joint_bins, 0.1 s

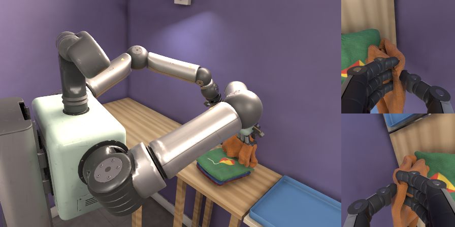R joints 116 11 -121 73 -54 1 -22, 769 -64 221, 58 5 -82, -82 6 -57, 5, tips 0 -9 143, 23 5 144, 0 14 147, -23 9 145. L joints 116 14 -121 74 -52 2 -26, 773 86 218, 57 -7 -82, 82 4 57, 5, tips 0 10 142, 23 -9 144, 0 -14 146, -23 -10 145. Torso joints 673. Base. Camera -103 -667 788, 52 74 -43, 83 -55 6

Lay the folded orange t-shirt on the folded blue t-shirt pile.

127 132 129 140 130 119 134 0 128 128 128 128 128 128 128 128 128 128 128 128 127 132 128 139 130 119 133 0 128 128 128 128 128 128 128 128 128 128 128 128 128 128 128 128
